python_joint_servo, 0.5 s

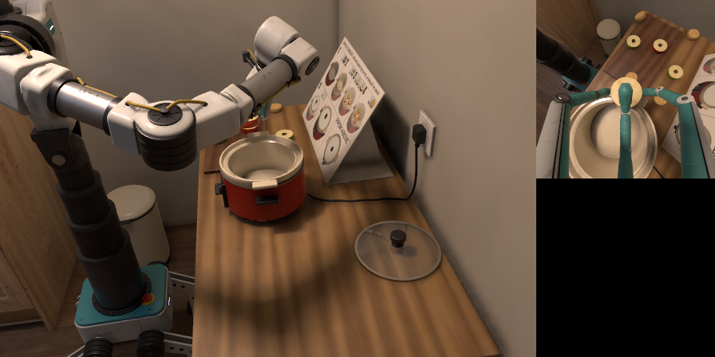R joints 75 38 -74 84 -77 88 -135, 505 -37 193, -24 39 -89, 97 4 -24, 69, tips 0 -38 200, 33 22 200, 39 -22 126. Torso joints 397. Camera 456 -1147 807, 6 81 -58, 99 -13 -9
arm.servo_j([1.308, 0.662, -1.297, 1.475, -1.340, 1.533, -2.348])
arm.gripper.move(0.069)
arm.move_thumb(0.000, -0.038, 0.200)
arm.move_index(0.033, 0.022, 0.200)
arm.move_middle(0.039, -0.022, 0.126)
torso.move(0.397)

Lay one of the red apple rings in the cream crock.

arm.servo_j([1.225, 0.738, -1.290, 1.355, -1.309, 1.629, -2.772])
arm.gripper.move(0.054)
arm.move_thumb(0.000, -0.033, 0.199)
arm.move_index(0.028, 0.015, 0.199)
arm.move_middle(0.039, -0.022, 0.127)
